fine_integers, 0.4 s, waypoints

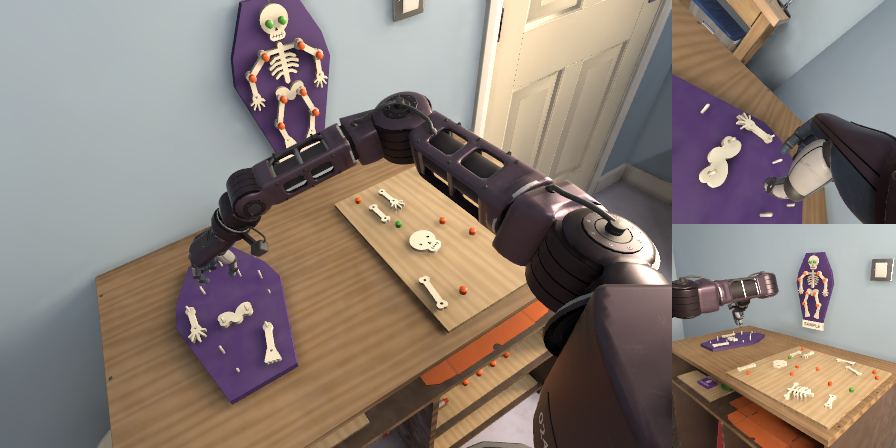R 599 -309 94, 11 -10 -99, 91 40 6, 21, tips 13 16 105, 13 63 106, 6 37 62, -8 33 55, -18 33 50. Base. Camera 260 117 640, 16 -70 -69, -99 -10 -13
59912,-30890,9381,16369,25011,-387,2100,1256,1621,10452,1257,6259,10566,567,3702,6178,-794,3343,5542,-1819,3317,4953,0,0,0

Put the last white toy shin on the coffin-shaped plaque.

48753,-41668,9390,20481,22242,784,2022,1268,1618,10454,1250,6253,10567,567,3705,6191,-795,3335,5542,-1798,3321,4888,11,12,2
